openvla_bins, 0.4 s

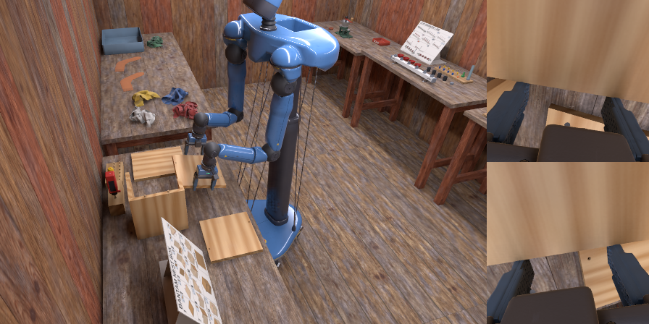R -271 -45 1986, -24 77 59, -93 -1 -36, 80. L -197 124 1779, -23 80 55, 93 2 37, 79. Base. Camera 1300, 2 -80 -60

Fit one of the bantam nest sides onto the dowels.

102 98 102 127 115 149 218 97 103 105 127 115 149 216 128 128 128
